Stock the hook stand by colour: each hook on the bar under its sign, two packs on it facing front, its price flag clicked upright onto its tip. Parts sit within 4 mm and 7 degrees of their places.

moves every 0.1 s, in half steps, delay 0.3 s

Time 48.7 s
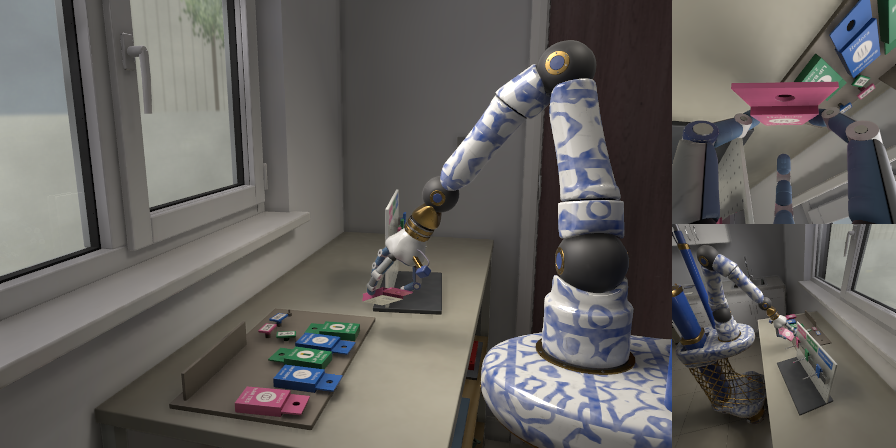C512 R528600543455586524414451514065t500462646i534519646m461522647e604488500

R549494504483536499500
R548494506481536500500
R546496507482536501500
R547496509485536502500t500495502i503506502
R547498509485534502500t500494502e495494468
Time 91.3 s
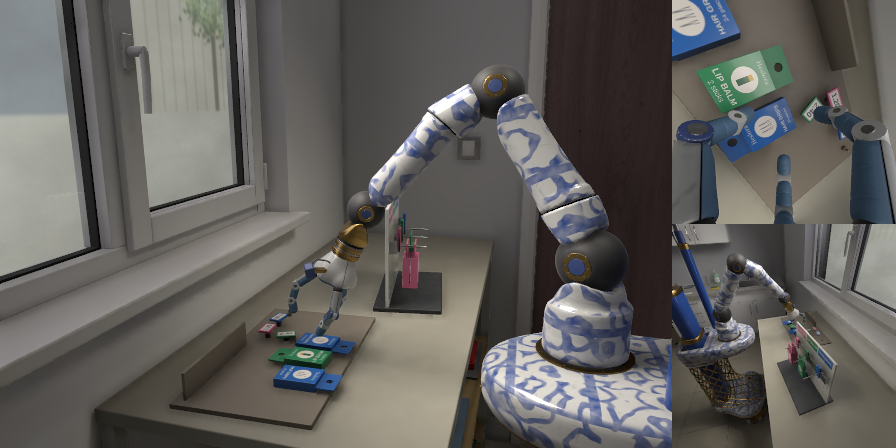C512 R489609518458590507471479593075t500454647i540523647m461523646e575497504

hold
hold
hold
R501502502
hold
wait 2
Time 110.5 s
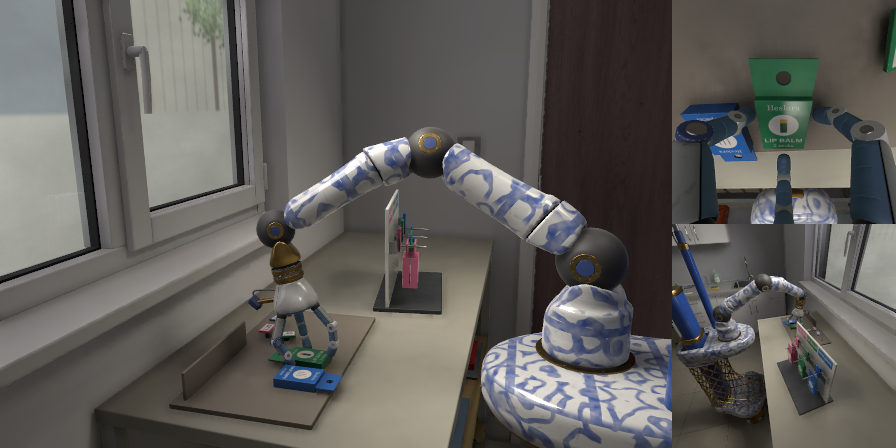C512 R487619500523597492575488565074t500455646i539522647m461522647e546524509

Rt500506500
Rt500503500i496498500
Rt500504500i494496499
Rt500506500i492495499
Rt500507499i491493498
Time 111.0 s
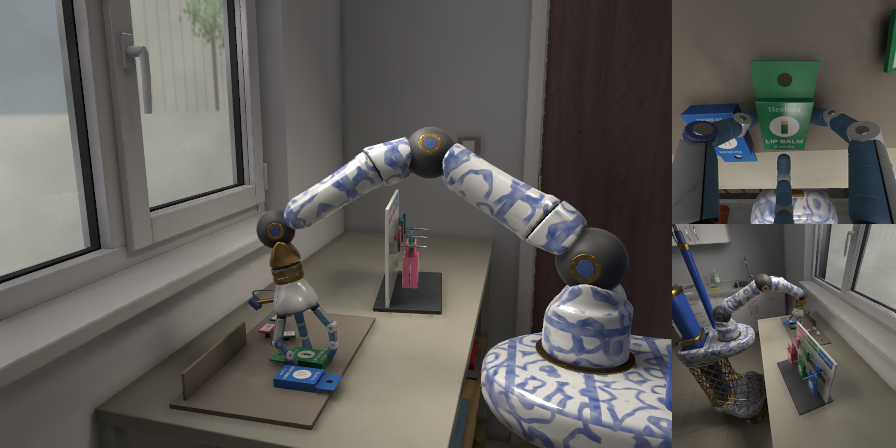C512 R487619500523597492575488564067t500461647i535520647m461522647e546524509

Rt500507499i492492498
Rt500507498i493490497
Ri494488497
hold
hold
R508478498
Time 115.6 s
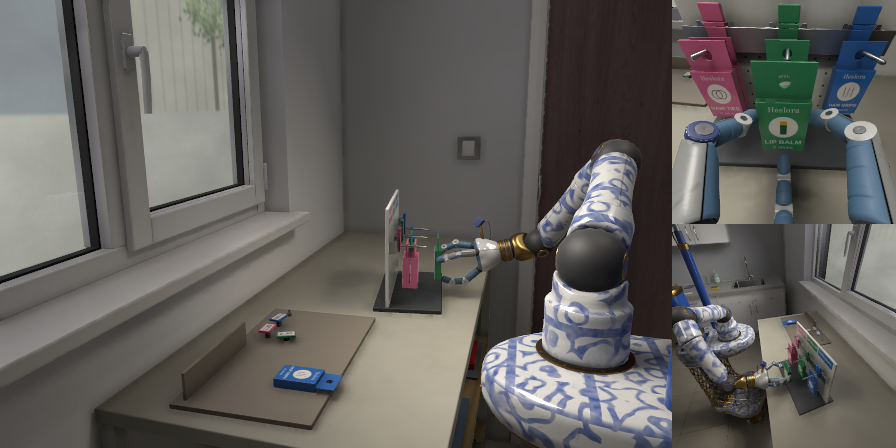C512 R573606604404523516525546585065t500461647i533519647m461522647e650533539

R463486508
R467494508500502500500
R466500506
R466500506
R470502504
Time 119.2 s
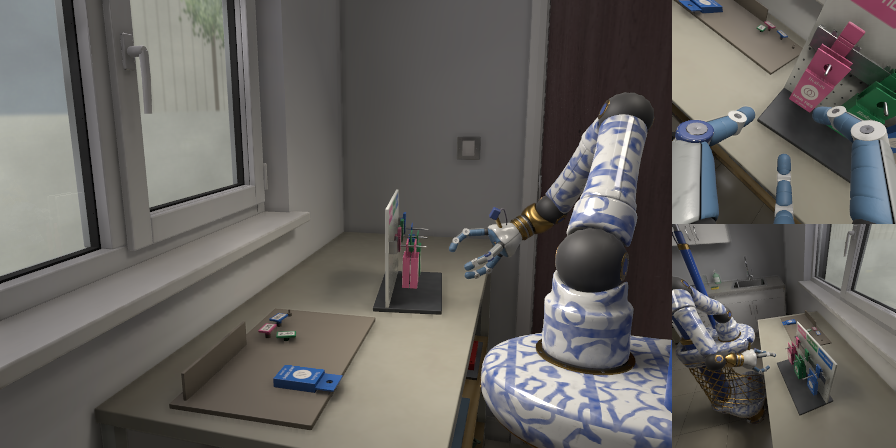C512 R580597574415551491494509599074t500455647i539523646m461522647e644510524

R465488421519464484500
R459490424518464487500e459462462
R458490425516464488500e460466461
R456492426517466490500
R451492426517466490500
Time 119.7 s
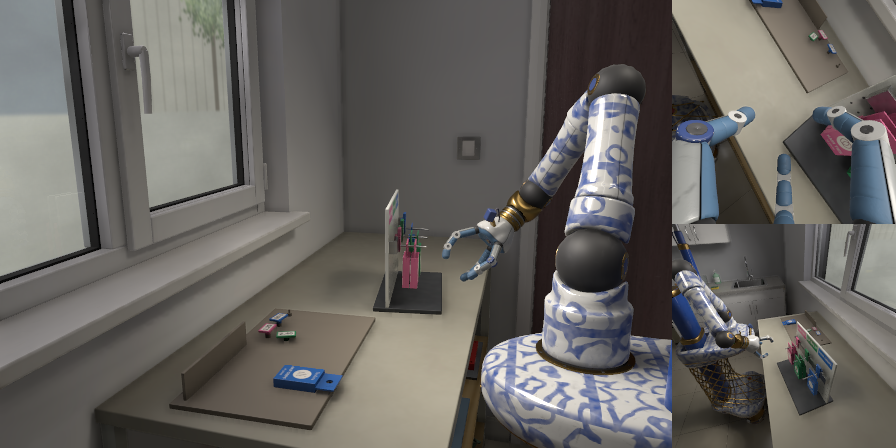C512 R573594553428566477465495594074t500455647i539523646m461522647e633497513

R450492428518464491500
R449494430518464494500
R449496430518464494500
R447496431518464494500
R443496432519464496500
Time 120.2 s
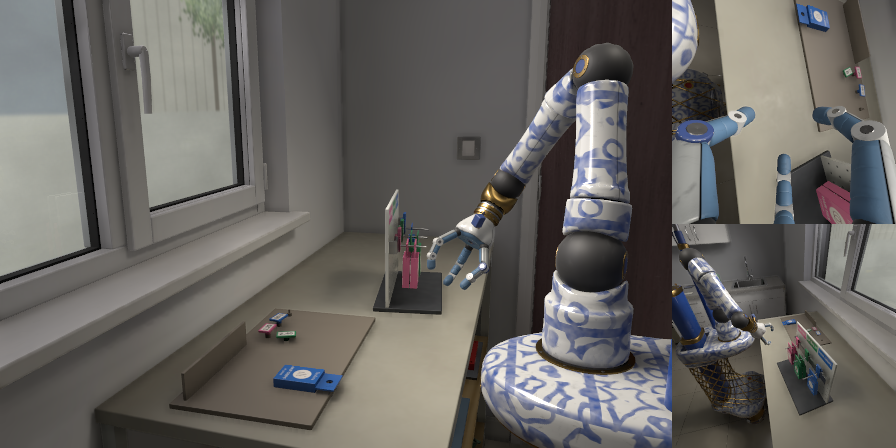C512 R561593534444576469437485576074t500455647i539523646m461522647e621489501

R442496434518464499500
R443498436519466500500
R441498437520466502500
R440500438522466501500
R438500439522466501500
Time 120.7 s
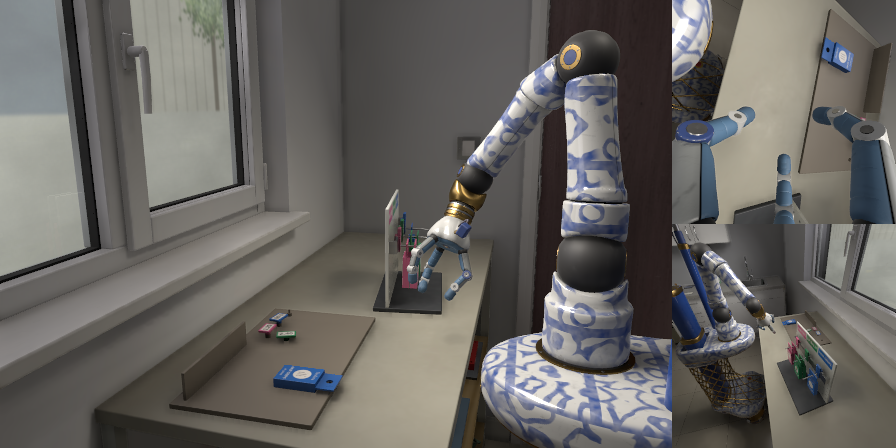C512 R547592517458584466416477549074t500455647i539523646m461522647e609485490

R437502442521466504500
R437504445522468506500
R436506447524468505500e497504530
R436506447524468505500
R433506449525468506500
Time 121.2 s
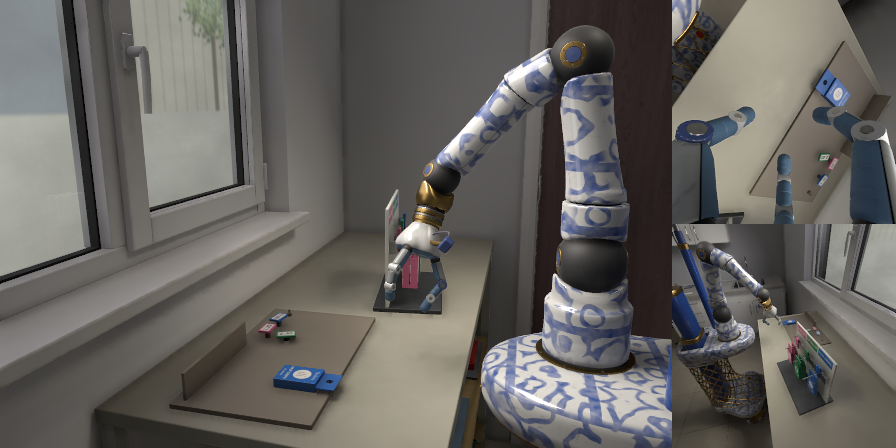C512 R531593501466590472406470516074t500455647i539523646m461522647e603484482

R432510452525470506500
R431512455526470508500
R430514458526470508500
R430518460526472508500
R430522465528472509500
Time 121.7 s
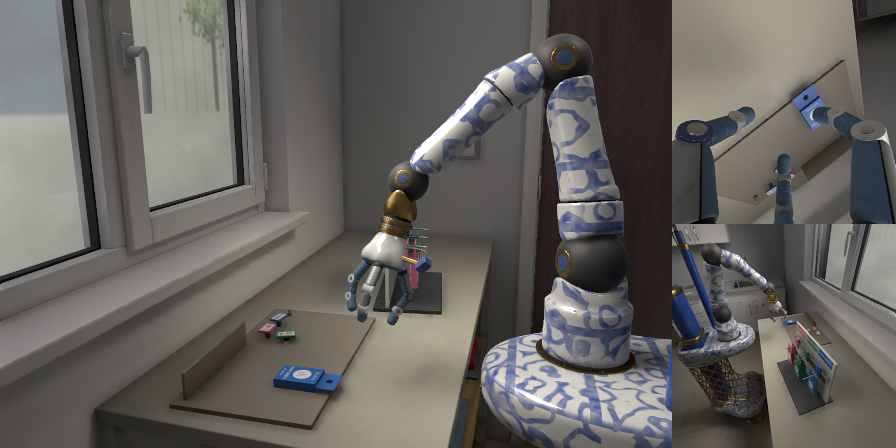C512 R514595488469594483407467482074t500455647i539523646m461522647e598486491

R430526472530472508500
R431528478531474509500
R434534491531476509500
R440536501530476508500
R450532506526480505500
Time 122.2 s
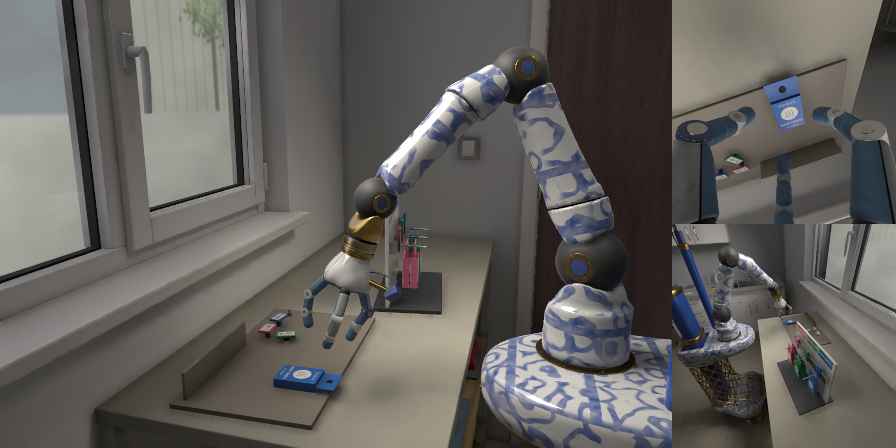C512 R495601480466594498418470451074t500455647i539523646m461522647e581490492

R463524508520486507500
R481512507512494504500
R494504506
hold
hold
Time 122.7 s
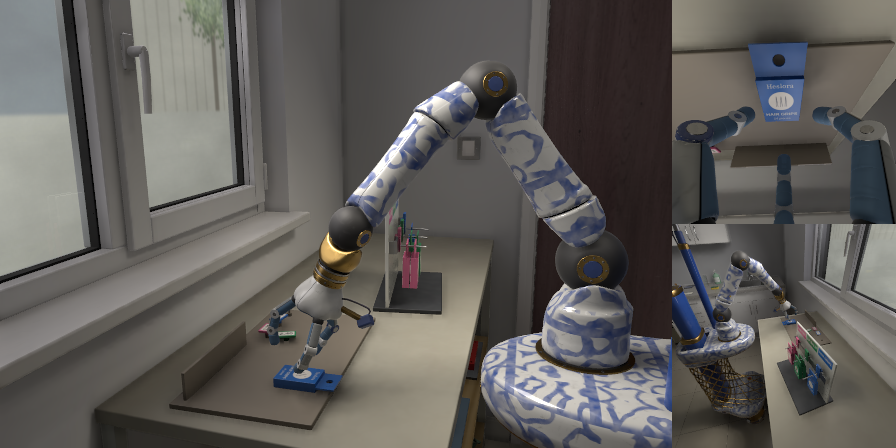C512 R482609480460591512430478432074t500455647i539523646m461522647e566496486

hold
hold
R498516504500496500500
R493530504500494500500
R492534502
R497528502
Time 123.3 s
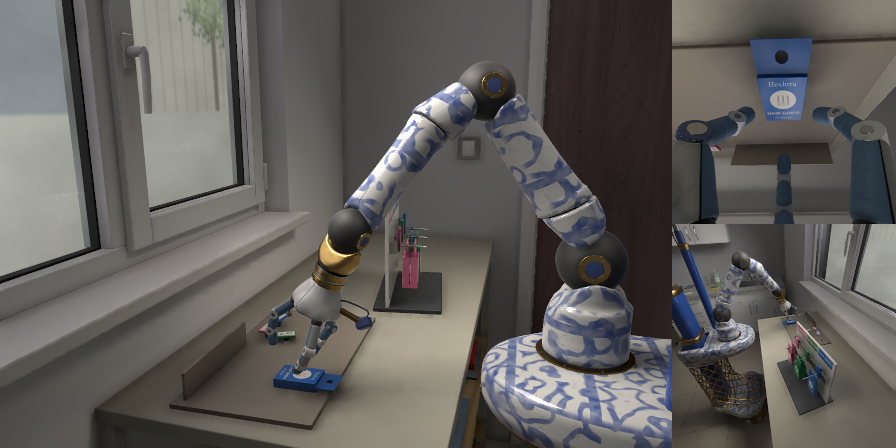C512 R482609481460591513430479432074t500455647i539523646m461522647e565497485

R500522500
R500518500
R501510502
R500504500
hold
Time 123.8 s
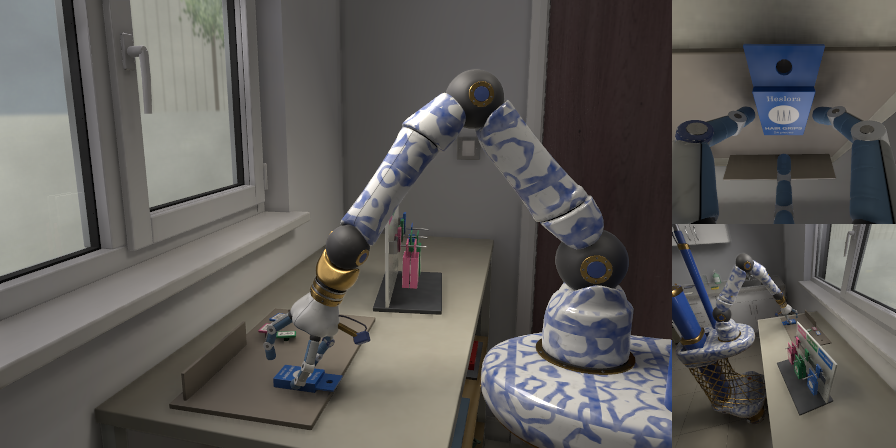C512 R480617481460591512432479430074t500455647i539523646m461522647e560500484

hold
Rt500508500i494496500
hold
hold
Rt500503500i496498500
Rt500504500i495496500
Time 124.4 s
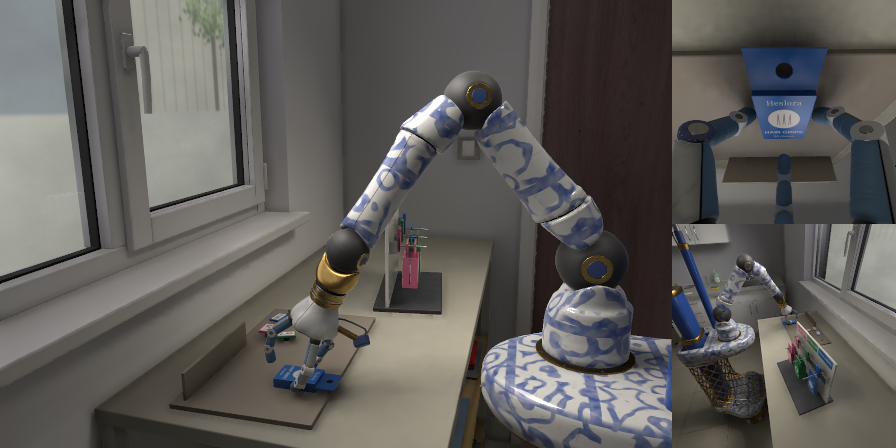C512 R480618481460591512432479430070t500458647i537521647m461522647e559500484

Rt500505499i493495499
Rt500506499i492493499
Rt500507498i492491498
Rt500507498i493490497
Rt500508498i494489497
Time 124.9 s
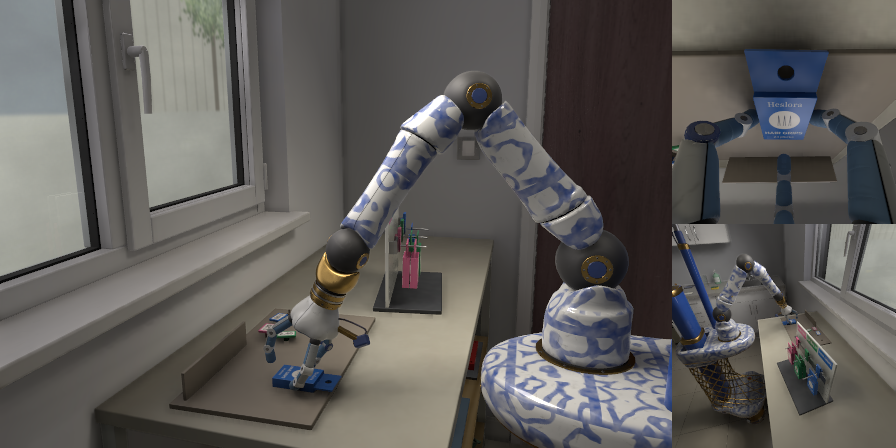C512 R480618481460591512432479430065t500462647i533521647m461522647e559500484

hold
hold
R507478500497502499500
R518458499493506497500
R538448498484514496500
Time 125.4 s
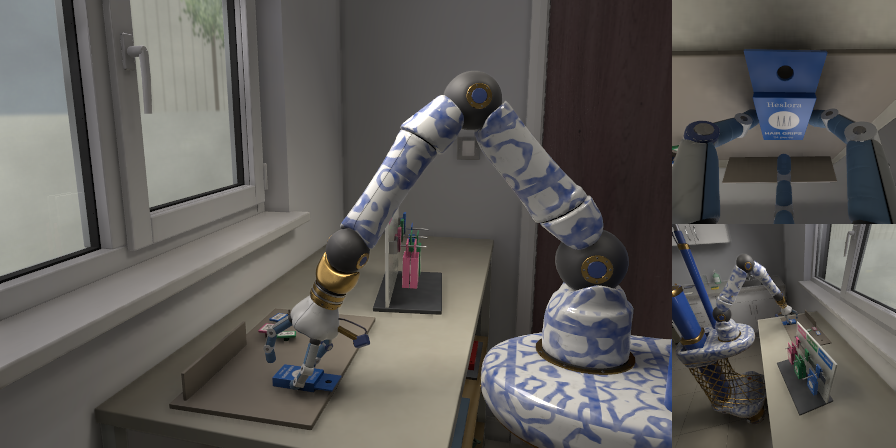C512 R480618481460591512432479430064t500462647i533519647m461522647e559500484

R558452500475522494500
R571456509473526493500
R576462518472528491500
R575470528473528490500
R576474538473530490500
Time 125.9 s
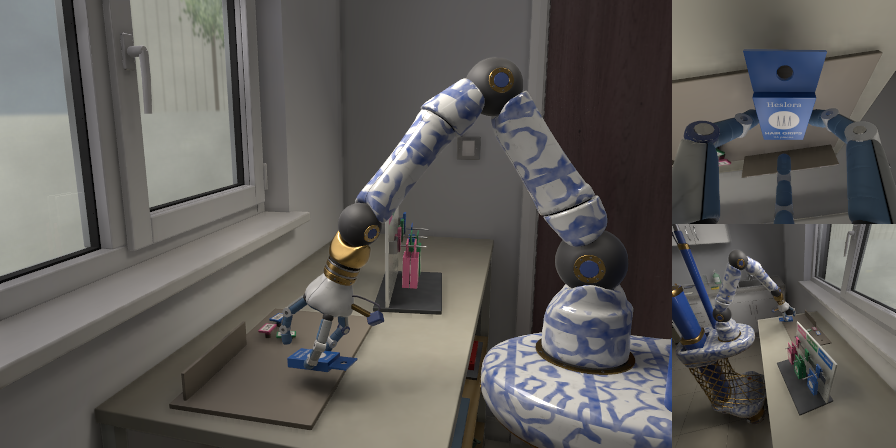C512 R490608481463593505423473442065t500462647i533519647m461522647e569495489

R576478545473530490500
R574480549473532490500e570488519
R571484553474532492500e565490512
R572488557475532494500e558490500
R573490559475532494500
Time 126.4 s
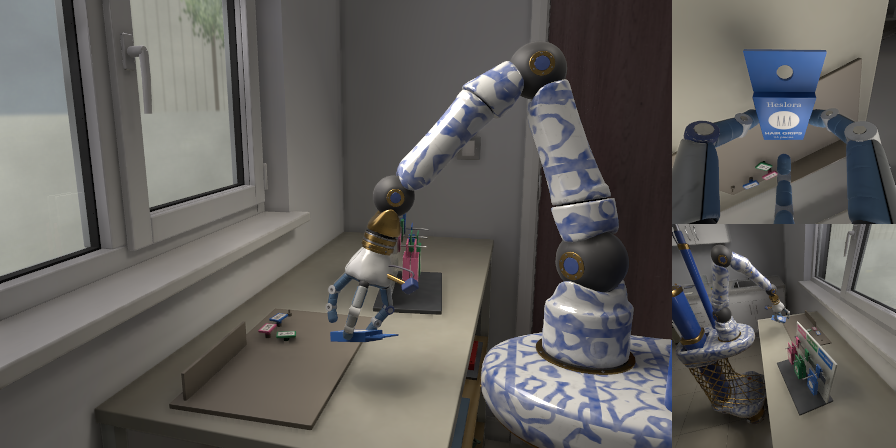C512 R510600489469595492410468471065t500462647i533519647m461522647e589488494

R571490560477534493500
R570492563477534493500
R568492564480534493500
R568494567481534495500
R566496568481536495500
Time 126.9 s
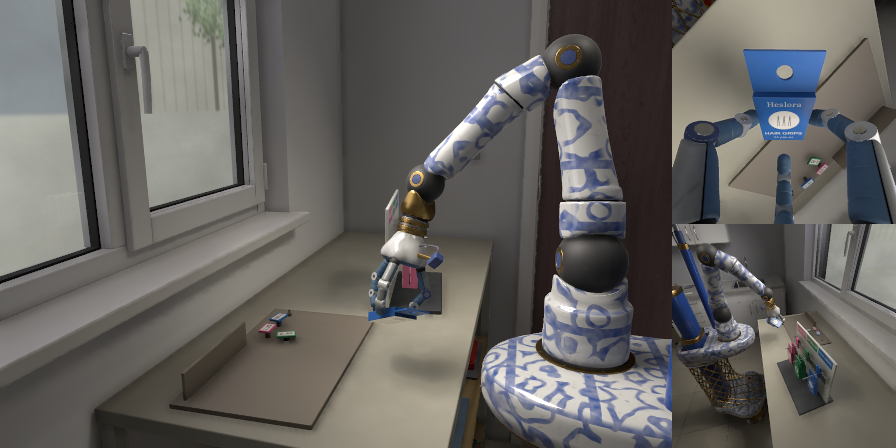C512 R528597504470593480405470506065t500462647i533519647m461522647e603486493

R567498569481536495500
R565498570482536497500
R564498571483536499500e537510531
R562498573484536500500
R561500575484536500500
